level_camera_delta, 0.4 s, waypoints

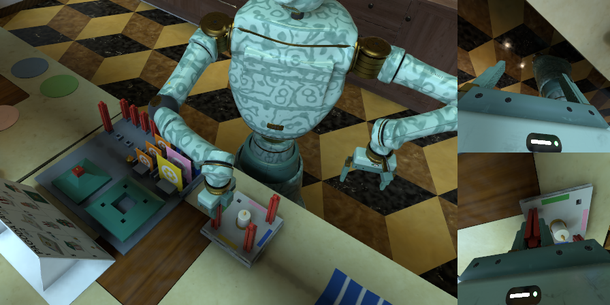R 4 891 574, 0 100 0, 61 0 80, 22. L 450 862 675, -1 100 1, -97 -1 23, 110. Base. Camera 1009, 3 74 67, 100 -5 0

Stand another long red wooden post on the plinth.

R500500500500500500518 L500500500499500499500 B500500500
